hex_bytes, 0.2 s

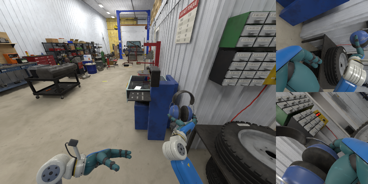R 251 368 424, 0 0 100, 100 0 0, 96, tips 15 -22 117, 21 114 116, 4 113 120. L -58 395 198, 97 -12 -23, -25 -64 -72, 96, tips 15 12 123, 21 -106 124, 4 -106 125. Base. Head 0 27. Camera 1545, 0 45 89, 100 0 0

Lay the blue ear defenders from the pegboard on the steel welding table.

800800800800800800000800800800800800800800800800800800800800800800000800800800800800800800800800944897822800800
